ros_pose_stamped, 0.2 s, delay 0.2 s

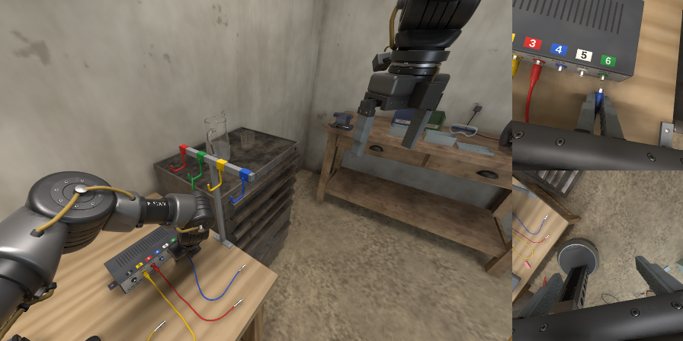R 391 -354 481, 0 0 -100, 0 -100 0, 110. L 625 86 34, 38 28 -88, 59 -81 0, 10. Base. Camera 136 -27 635, 81 -25 -53, -29 -96 0
right_pose: {position: {x: 0.3912, y: -0.3541, z: 0.4810}, orientation: {x: -1.000, y: 0.000, z: -0.001, w: 0.001}}
right_gripper: {position: 0.1100}
left_pose: {position: {x: 0.6248, y: 0.0864, z: 0.0337}, orientation: {x: -0.922, y: -0.300, z: -0.233, w: 0.075}}
left_gripper: {position: 0.0096}
base: {forward: 0.0000, left: 0.0000, turn_left: 0.000}

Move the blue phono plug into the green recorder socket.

right_pose: {position: {x: 0.3911, y: -0.3535, z: 0.4812}, orientation: {x: -1.000, y: 0.000, z: -0.001, w: 0.001}}
left_pose: {position: {x: 0.6255, y: 0.0873, z: 0.0352}, orientation: {x: -0.931, y: -0.304, z: -0.193, w: 0.062}}
left_gripper: {position: 0.0000}
base: {forward: -0.0001, left: 0.0000, turn_left: 0.000}
